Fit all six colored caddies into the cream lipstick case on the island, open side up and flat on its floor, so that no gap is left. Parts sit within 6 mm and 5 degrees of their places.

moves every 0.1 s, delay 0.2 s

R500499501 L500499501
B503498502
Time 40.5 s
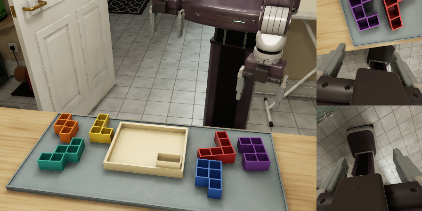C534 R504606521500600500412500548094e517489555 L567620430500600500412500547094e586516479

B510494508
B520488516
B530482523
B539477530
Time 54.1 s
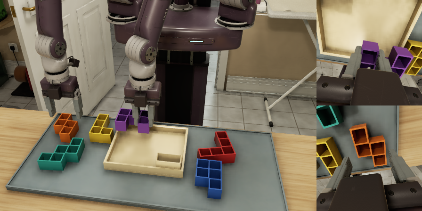C534 R425642444500600500401500515078e437518463 L487638429499600500401499513032e516523458

L501514501
L501507500
L501504501
L501503501
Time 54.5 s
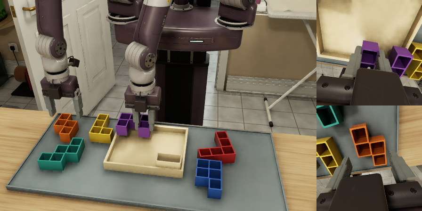C534 R425642444500600500401500515078e437518463 L487643429501600500401501513032e514527456

L501505501
L501507501
L501507501
L501507501
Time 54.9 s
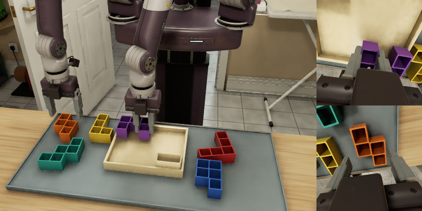C534 R425642445500600500401500515078e437518463 L487645429501600500401501513032e514529456

L501505501
L501502501
hold
L501500501
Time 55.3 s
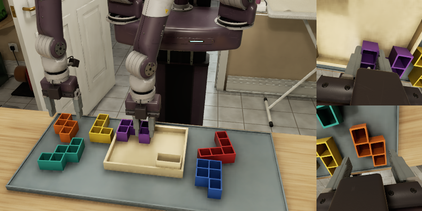C534 R425642444500600500401500515078e437518463 L487648429501600500401501513032e513531455

hold
hold
R498505497 L501500501500500500514
R495511493 L501498501500500500508
R497512495500501500500 L501487501
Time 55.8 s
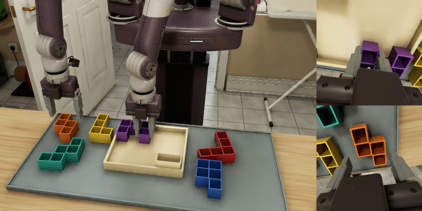C534 R425642444500600500401500515078e437518463 L487648429500600500401500513034e513531455

R500511499 L504475498
R501511501 L519474488
R502510501 L536480477500500500538
R502507500 L546489469
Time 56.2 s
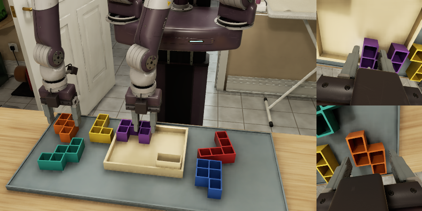C534 R423648442500600500401500516078e435523460 L489642428500600500401500513040e514527456

R501504500500500500460 L550496465
R501501501500500500460 L551499464
R501498501500500500460 L551500465
R501492501500500500490 L551500466
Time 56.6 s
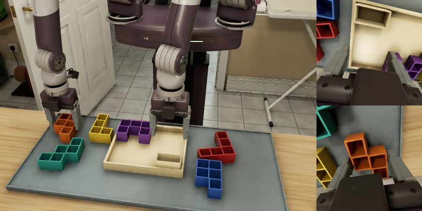C534 R423651442500600500401500516066e434527459 L508638414499600500401499513078e527523449

R501483501500500500490 L548502467
R501475501500500500490 L535512477
R501471501 L519519488
R500472501 L508514495
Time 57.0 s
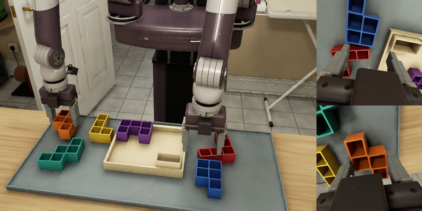C534 R424646442500600500401500516066e435524460 L529639400499600500401499513078e541525441

R500477501500500500500 L503504499
R500487501
hold
L500500501500501500500
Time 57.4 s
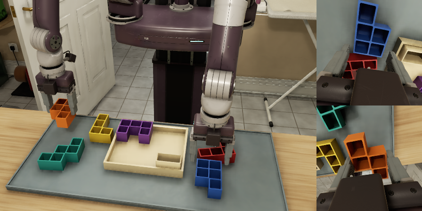C534 R423636442500600500401500516066e438514465 L532644398500600500401500513078e543530437

hold
hold
R515498486 L501499501
R531498472
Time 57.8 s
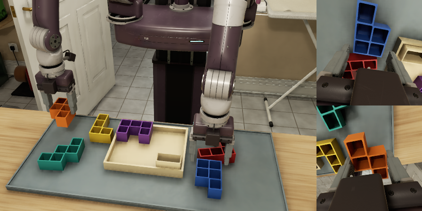C534 R423636442500600500401500516066e438514465 L532644398500600500401500514078e543530437

R543499468
R551500471
R557500478
R560499486499499499500
